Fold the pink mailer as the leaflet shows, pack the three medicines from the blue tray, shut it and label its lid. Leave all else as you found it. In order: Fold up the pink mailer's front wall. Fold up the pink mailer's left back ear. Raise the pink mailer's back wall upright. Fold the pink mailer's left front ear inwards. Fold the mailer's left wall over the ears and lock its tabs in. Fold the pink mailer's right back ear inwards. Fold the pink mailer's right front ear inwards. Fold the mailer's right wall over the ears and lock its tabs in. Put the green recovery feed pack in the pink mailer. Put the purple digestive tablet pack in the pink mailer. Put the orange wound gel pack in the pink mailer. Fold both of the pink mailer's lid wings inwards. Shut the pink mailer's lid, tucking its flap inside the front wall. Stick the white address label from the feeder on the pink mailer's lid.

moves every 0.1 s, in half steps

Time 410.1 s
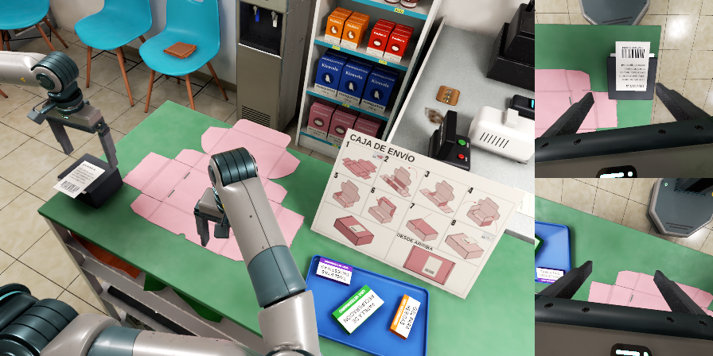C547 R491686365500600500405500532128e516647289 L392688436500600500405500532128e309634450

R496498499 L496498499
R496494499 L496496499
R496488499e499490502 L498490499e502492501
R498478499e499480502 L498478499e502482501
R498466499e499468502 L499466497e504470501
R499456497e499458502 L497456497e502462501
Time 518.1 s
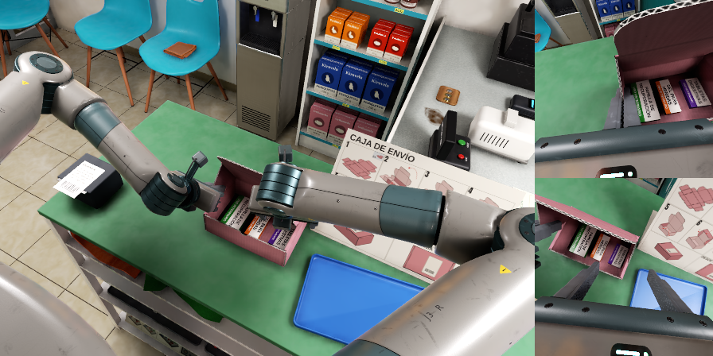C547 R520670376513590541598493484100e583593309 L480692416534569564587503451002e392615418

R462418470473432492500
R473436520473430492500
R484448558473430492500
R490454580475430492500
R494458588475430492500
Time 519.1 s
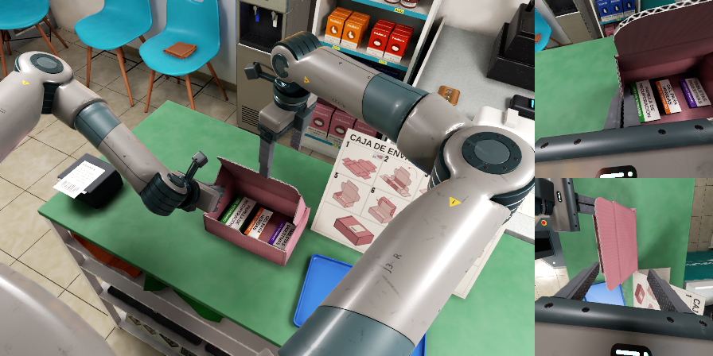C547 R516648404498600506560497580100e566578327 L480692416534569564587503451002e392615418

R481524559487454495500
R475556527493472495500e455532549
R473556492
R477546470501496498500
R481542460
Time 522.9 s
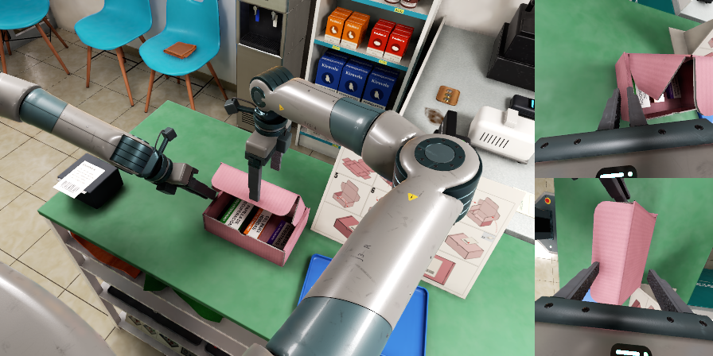C547 R508670403500600500546500589100e560589336 L473700417557579524579456458014e358615415

R494514487500502500500
R490528481
R489544483
R491554486
R492558486
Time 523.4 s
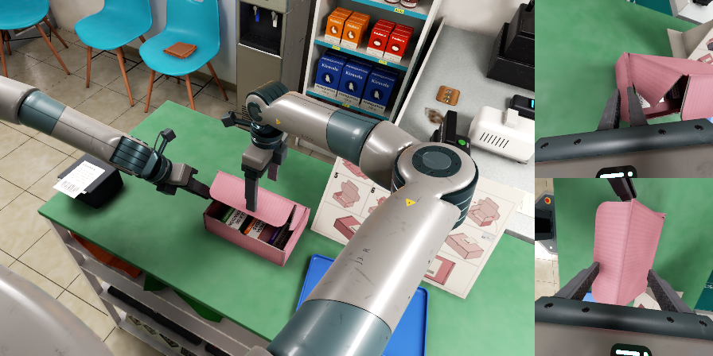C547 R507678400500600500546501589100e560593336 L473701417558578523578454458015e356616414

R494556489e499526504
R495554492e499524502
R498550495e499526502
R500546500
R504540506
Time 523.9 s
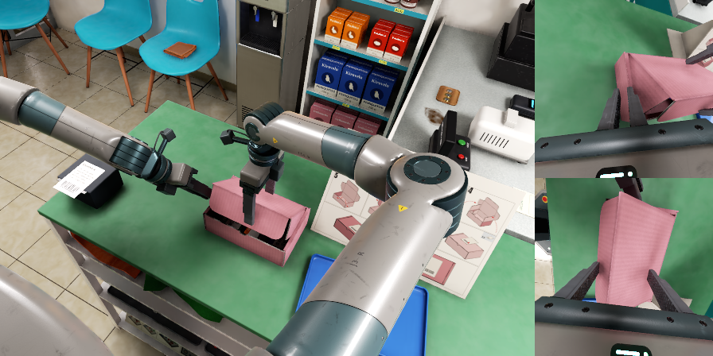C547 R506688399500600499546501589100e560598337 L473701417558578523578454458015e356617414

R505538510
R505534508
R502528505
R500524500
R500522496
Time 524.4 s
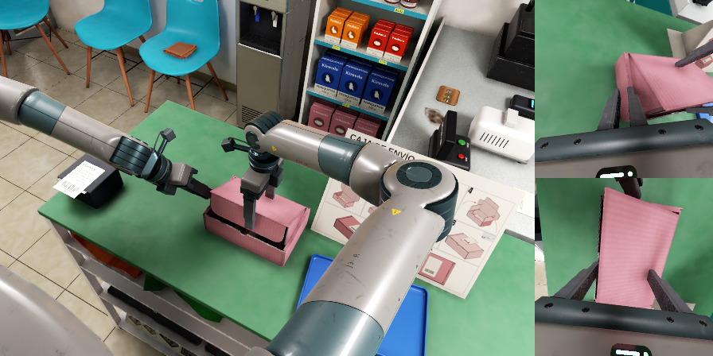C547 R506694400500600500546500589100e559602338 L473701417558578523578454458015e356617414

R498524495
R498528493
R498530493
R498532493497500503500
R496526488
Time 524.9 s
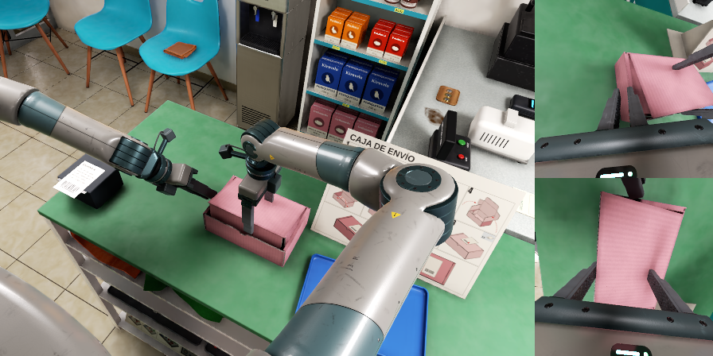C547 R506697399501600503547497588101e559604337 L473701417558578524578454458015e357617414

R493518480
R487512472
R484514468
R485518466 L499512497
R490516477 L499512497500498504500
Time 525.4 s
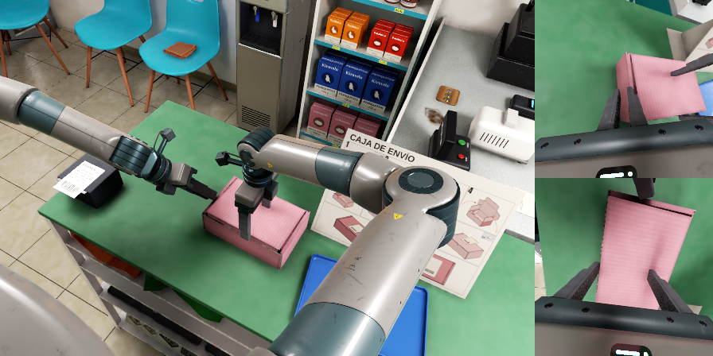C547 R504699395501600503547497588100e560605336 L473701417558578523578454458015e356616414

R493516484
R497514490
R498512493
hold
R498498493 L499502497
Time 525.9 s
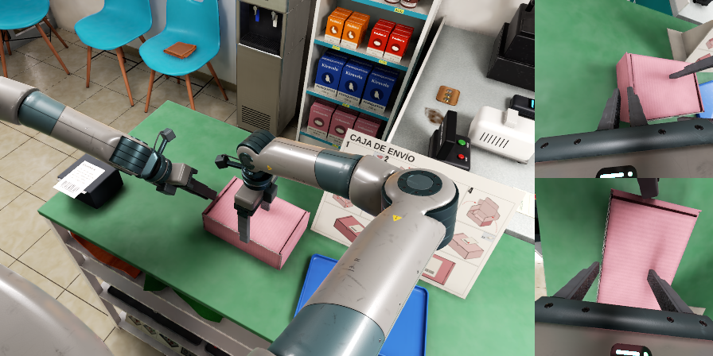C547 R503701394501600502546498589100e560606336 L473701417558578523578454459015e356617414

R498482493 L499482497
R498460493 L499460497e507468505
R500436496 L501438498e504450506
R498438493 L500442496e500456504
R500460496 L500462494
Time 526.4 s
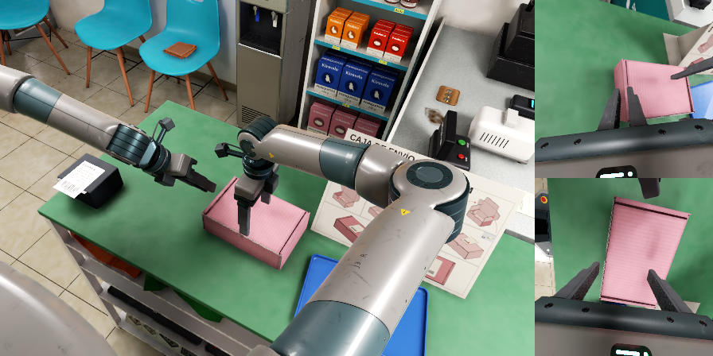C547 R503691394500600501547499589100e561600336 L473692417557579524579455459014e356610415

hold
L501496498
hold
hold
R500498496
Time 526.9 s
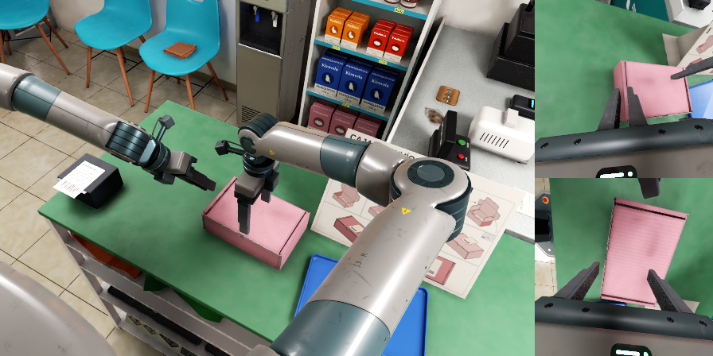C547 R503691394500600500547500589100e561600335 L473691417557579524579455459014e356609415

hold
R500498494 L504498495
R500498496
L503498497
hold
hold
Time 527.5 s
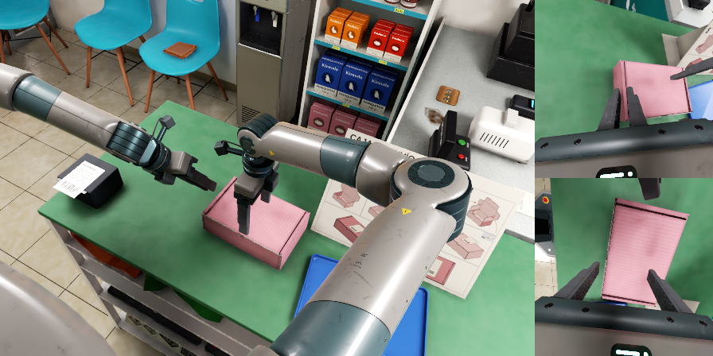C547 R503691394500600500547500589100e561599335 L473691417557579524579455459014e356609415

R500498496500500500460 L445496492488494487512
R501498496500500500460 L393494488473488475500e352512440
R500498496500500500460 L359492486465484463500e309512411
R495498496501500498463 L365486484465482457500e319508397
L372484480469480454500e338506388
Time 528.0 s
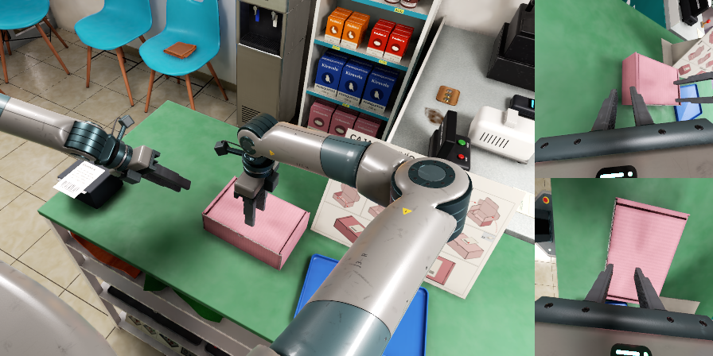C547 R503691393500600500546500589030e562599335 L453690415569571516572435475026e328611402

R503500499500502500500 L372482480472476455500
R507498503499514502500 L369480479475474458500
R510494508500530500500 L365480478479472460500
R511490511500542500500 L365480478483472461500
R510490513500546500500 L365482478488472465500
